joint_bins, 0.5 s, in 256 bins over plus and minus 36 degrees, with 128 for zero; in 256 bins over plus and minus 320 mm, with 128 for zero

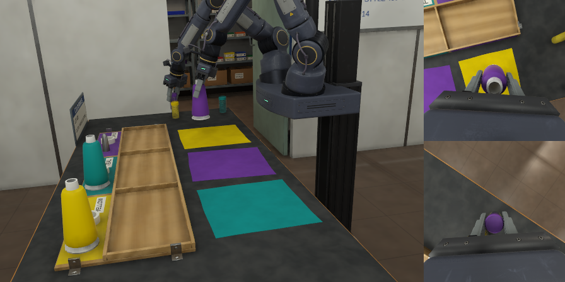R joints -26 60 -54 99 29 21 22, 525 -332 83, 21 -27 -94, -79 -62 1, 35. L joints -34 35 -12 116 -38 21 37, 451 50 175, 33 -11 -94, -32 -95 0, 53. Torso joints 579. Base. Camera 647 1522 470, -15 -94 -32, -98 18 -5

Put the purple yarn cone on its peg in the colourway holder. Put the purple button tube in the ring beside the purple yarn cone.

123 124 123 129 126 134 129 68 186 113 133 104 147 146 86 108 128 128 128 128
